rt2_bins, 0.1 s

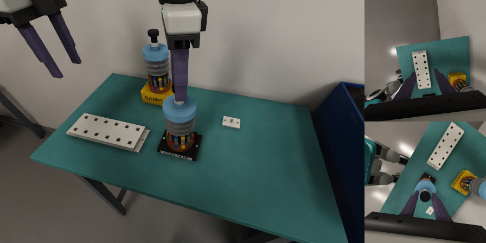R 454 38 228, 0 0 -100, 97 23 0, 43. L 524 340 228, 0 0 -100, 98 -19 0, 60. Base. Head 5 49. Camera 148 6 463, 66 5 -75, 8 -100 0

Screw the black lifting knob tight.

0 128 128 128 128 129 159 183 128 128 128 128 128 128 136 128 128 128 128 128
